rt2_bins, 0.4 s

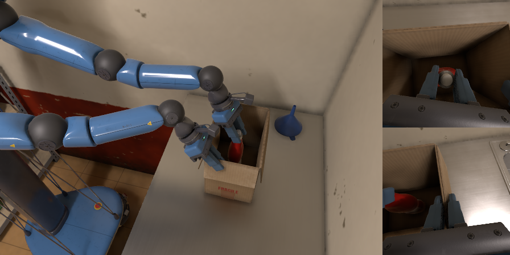R 810 70 1124, 64 -9 -76, -2 -99 10, 14. L 850 195 1122, 47 -14 -87, -29 -96 0, 30. Camera 888 -403 1865, -21 61 -76, 96 27 -4

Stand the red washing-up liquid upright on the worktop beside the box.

0 128 128 128 128 128 128 229 128 130 178 128 127 128 200
